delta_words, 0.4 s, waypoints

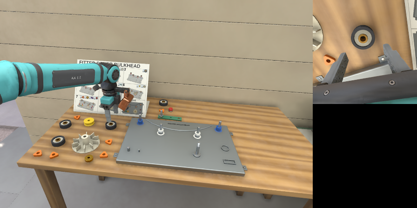R -201 521 771, 1 100 0, 25 0 97, 70. Camera 595, 2 50 86, 100 -4 0

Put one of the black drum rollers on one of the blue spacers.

R left 13 down 58 away 2 tipaway 0
